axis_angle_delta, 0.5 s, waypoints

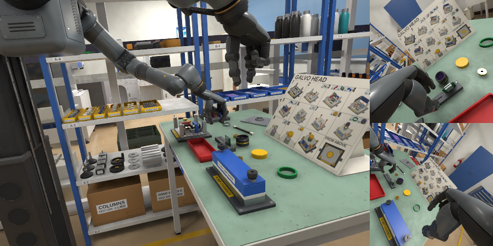R 537 -299 321, -1 -1 -100, 90 43 -1, 23, tips 17 19 124, 26 73 125, 6 44 75, -13 40 67. L 587 78 116, 0 -1 -100, -100 -2 0, 26, tips 17 -25 123, 25 -68 125, 6 -68 125, -13 -40 67. Base. Camera 302 -794 377, 17 95 -28, 98 -20 -8

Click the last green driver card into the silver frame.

right position: -0.1 0.0 0.0; rotation: 0.90 0.39 0.20 0.1; gripper: 2.3; thumb: 0.0 0.0 0.0; index: 0.0 0.0 0.0; middle: 0.0 0.0 -0.1; ring: 0.0 0.0 0.0
left position: 2.9 -4.4 -1.7; rotation: -0.67 -0.09 -0.73 0.7; gripper: 2.7; thumb: 0.0 0.0 0.0; index: 0.0 0.0 0.0; middle: 0.0 0.0 0.0; ring: 0.0 0.0 0.0
base: 0.0 0.0 0.0
